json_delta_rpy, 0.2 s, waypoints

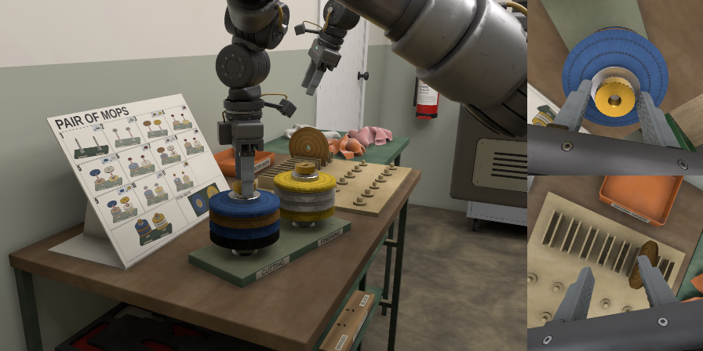R 552 -335 271, 41 0 -91, 53 -81 24, 50. L 474 195 150, 0 0 -100, -61 79 0, 52. Camera 93 914 405, 41 -87 -28, -90 -43 0

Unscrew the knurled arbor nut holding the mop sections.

{"right": {"position": {"x": 0.1, "y": 0.3, "z": 0.2}}, "left": {"position": {"x": 0.2, "y": 0.3, "z": 0.2}, "rotation": {"roll": 0.0, "pitch": 0.0, "yaw": -21.8}, "grip": 0.11}}
